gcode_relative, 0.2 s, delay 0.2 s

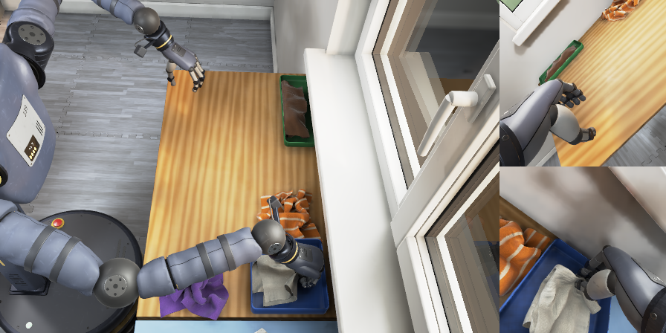R 762 -213 807, -2 0 -100, 100 1 -2, 0, tips 16 39 124, 22 50 126, 3 46 125, -13 47 122, -27 49 109. L 428 370 852, 0 -3 -100, -97 25 0, 56, tips 15 -12 124, 21 -82 125, 4 -82 125, -13 -83 122, -27 -85 109. Base. Camera 577 -668 1846, 4 59 -80, 100 0 5

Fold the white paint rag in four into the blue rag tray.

T1 G91 G1 X6.3 Y0.3 Z-6.2 A0.1 B0.5 C0.1 S0.0
T2 G91 G1 X0.0 Y0.0 Z0.0 A0.0 B0.0 C0.0 S56.0
